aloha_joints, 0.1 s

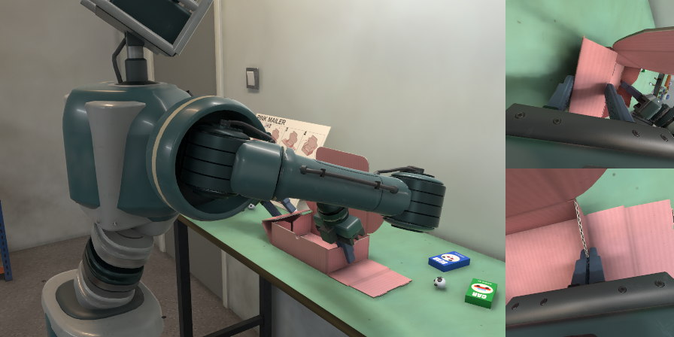R joints 74 30 -96 105 50 -76 82, 484 -87 27, 40 0 -92, 0 -100 0, 2. L joints 70 60 -91 105 97 -31 41, 486 151 66, 32 -65 -69, 0 -73 68, 52. Torso joints 377. Base. Camera -277 -779 504, 56 79 -25, 82 -58 -1
[1.217, 1.042, -1.594, 1.841, 1.688, -0.547, 0.716, 0.47, 1.291, 0.531, -1.673, 1.828, 0.864, -1.326, 1.423, 0.02, 0.377, 0.000, 0.000, 0.000]

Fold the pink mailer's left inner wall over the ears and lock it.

[1.306, 1.002, -1.695, 1.939, 1.222, -0.530, 1.187, 0.44, 1.274, 0.523, -1.686, 1.806, 0.860, -1.311, 1.418, 0.00, 0.376, 0.000, 0.000, 0.000]
